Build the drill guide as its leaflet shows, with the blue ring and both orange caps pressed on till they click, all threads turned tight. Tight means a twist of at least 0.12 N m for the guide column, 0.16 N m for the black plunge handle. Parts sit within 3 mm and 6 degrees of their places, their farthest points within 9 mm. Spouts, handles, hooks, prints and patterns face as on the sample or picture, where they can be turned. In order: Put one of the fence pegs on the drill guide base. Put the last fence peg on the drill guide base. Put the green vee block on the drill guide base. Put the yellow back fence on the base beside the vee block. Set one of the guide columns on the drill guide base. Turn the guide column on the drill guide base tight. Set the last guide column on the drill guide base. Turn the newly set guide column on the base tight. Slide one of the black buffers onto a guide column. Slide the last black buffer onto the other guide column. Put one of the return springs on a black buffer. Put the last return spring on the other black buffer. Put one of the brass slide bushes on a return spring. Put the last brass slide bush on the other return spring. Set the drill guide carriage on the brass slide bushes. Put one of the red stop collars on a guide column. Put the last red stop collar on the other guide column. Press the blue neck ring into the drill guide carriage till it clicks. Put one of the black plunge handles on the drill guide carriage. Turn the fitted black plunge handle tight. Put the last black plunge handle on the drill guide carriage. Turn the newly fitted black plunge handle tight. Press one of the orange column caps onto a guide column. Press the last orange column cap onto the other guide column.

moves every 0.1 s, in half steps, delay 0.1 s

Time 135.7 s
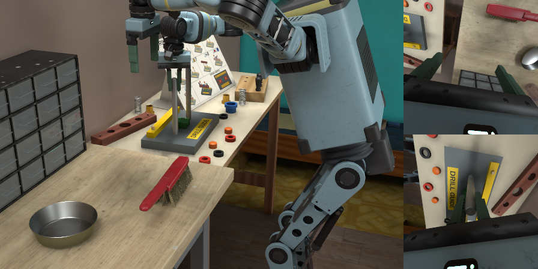C524 R480651682500600500401500511019e529606740 L465602588500600500466500406110e526552542

R499506503500556500500
R500506500500530500500
hold
hold
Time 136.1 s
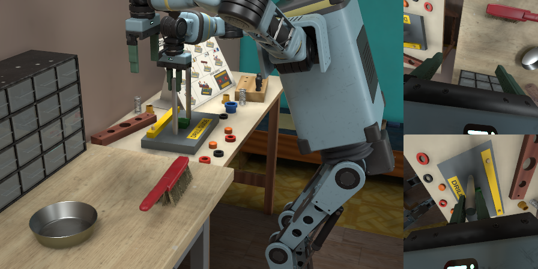C524 R480651682500600500410500543019e529607739 L465602588500600500466500406110e526552543

R500504500500504500510
R500504500499504498509
hold
R500500500500500500500
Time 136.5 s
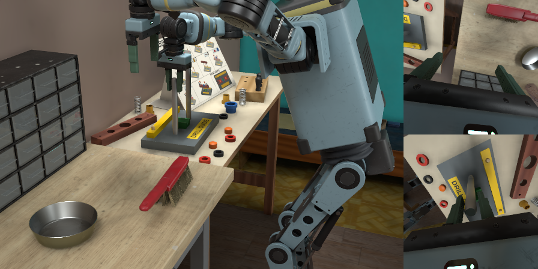C524 R480651682501600500410501544028e529607739 L465602588501600500466500406110e526552543

R500500500
hold
hold
R500500500500500500503
